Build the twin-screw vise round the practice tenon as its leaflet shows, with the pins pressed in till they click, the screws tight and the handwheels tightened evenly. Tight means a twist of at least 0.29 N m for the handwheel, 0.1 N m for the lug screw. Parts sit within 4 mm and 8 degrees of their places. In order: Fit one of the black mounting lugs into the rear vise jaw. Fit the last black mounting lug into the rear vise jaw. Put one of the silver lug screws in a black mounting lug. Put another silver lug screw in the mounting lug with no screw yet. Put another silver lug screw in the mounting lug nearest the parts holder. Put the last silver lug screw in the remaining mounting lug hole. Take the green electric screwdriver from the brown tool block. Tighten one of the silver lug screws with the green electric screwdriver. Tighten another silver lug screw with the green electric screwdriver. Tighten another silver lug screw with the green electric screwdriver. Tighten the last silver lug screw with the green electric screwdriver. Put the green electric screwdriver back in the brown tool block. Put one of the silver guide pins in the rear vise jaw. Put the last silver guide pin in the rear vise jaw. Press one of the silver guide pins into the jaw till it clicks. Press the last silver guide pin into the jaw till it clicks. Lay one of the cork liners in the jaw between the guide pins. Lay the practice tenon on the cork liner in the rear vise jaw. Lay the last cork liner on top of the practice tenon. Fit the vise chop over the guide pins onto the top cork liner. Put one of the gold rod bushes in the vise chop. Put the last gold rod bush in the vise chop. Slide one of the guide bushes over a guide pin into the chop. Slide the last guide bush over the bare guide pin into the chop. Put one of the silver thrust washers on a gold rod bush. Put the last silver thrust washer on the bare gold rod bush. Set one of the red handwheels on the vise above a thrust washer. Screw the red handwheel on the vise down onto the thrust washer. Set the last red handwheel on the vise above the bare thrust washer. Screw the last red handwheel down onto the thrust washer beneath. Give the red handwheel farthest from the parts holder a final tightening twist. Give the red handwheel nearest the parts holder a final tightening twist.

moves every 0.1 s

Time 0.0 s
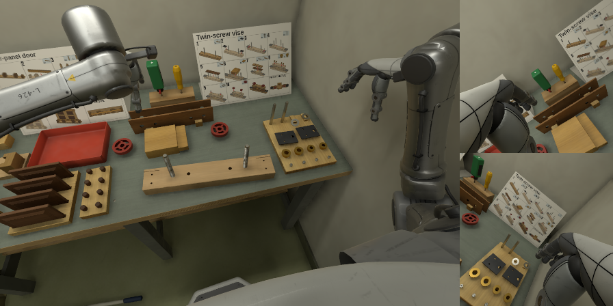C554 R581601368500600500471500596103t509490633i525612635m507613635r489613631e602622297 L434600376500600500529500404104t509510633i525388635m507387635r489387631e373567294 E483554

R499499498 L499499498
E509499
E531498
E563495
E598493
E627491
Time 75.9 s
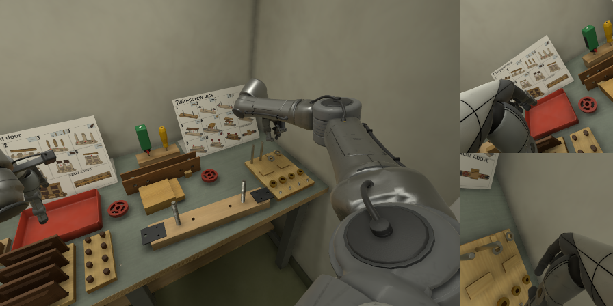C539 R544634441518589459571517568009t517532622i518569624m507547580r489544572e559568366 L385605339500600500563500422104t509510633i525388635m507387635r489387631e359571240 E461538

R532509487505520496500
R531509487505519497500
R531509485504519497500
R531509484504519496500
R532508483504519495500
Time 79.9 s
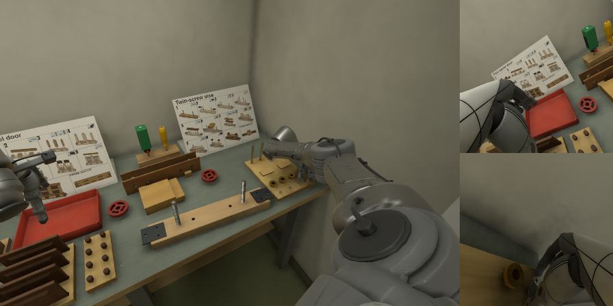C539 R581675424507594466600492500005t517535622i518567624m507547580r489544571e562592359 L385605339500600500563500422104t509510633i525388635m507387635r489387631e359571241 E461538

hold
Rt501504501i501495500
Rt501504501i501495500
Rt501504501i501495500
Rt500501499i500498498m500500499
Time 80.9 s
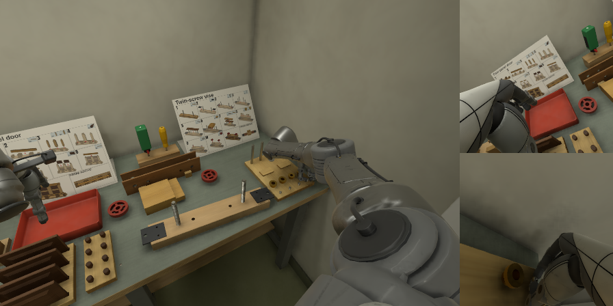C539 R581675424508594466600492500000t518539622i519562624m507547576r489544567e562592359 L385605339500600500563500422104t509510633i525388635m507387635r489387631e359571241 E461538

hold
R500494497
R500489497
R500485498t500503499m500501499r500501499
R500483498
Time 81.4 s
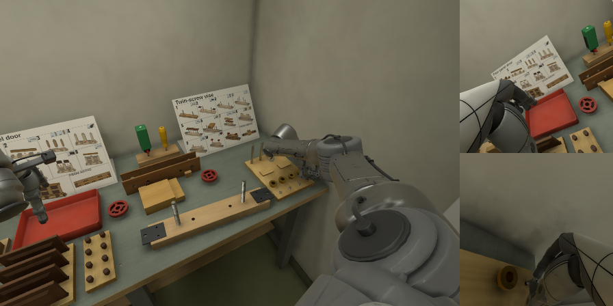C539 R581672423508594466600492500000t518539622i519562624m507547575r489544566e565589359 L385605339500600500563500422104t509510633i525388635m507387635r489387631e359571240 E461538

R500476498
R500468498
R499458498e515473503
R498451499
R494445503499497502500
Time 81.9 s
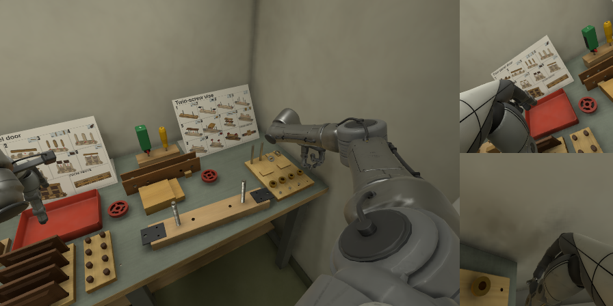C539 R580652424508594466600492501000t518539622i519562624m507548574r489545565e574578359 L385605339500600500563500422104t509510633i525388635m507387635r489387631e359571240 E461538

R488445508499492503500
R481447513498487505500
R476450517498483506500
R474452519498482507500
R474453520499481506500
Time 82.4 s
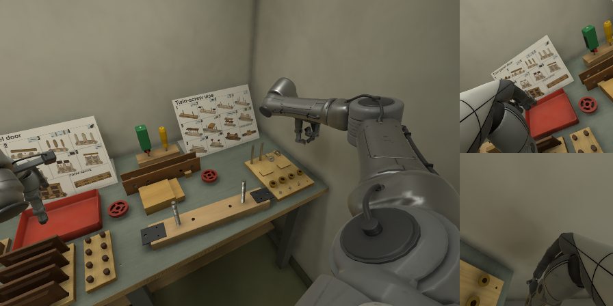C539 R569627432508594466596502527000t518539622i519562624m507548574r489545565e577565360 L385605339500600500563500422104t509510633i525388635m507387635r489387631e359571240 E461538

R474452518499481506500
R475452516499481506500e489479507
R478455513498481506500e490479506
R482458509497481505500
R484460507497481504500
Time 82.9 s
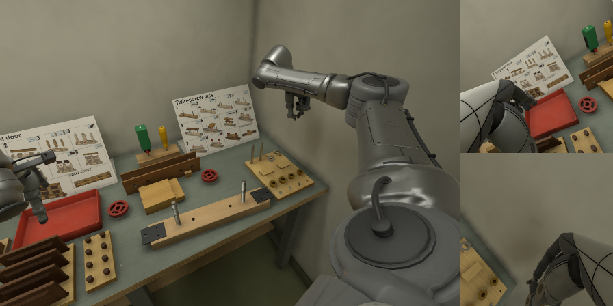C539 R559606440511593465583511555000t518539622i519562624m507548574r489545565e574554362 L385605339500600500563500422104t509510633i525388635m507387635r489387631e359571240 E461538

R485461505498481503500
R486460503498481503500
R487460502497480503500
R488463500496480503500
R490468499496481502500
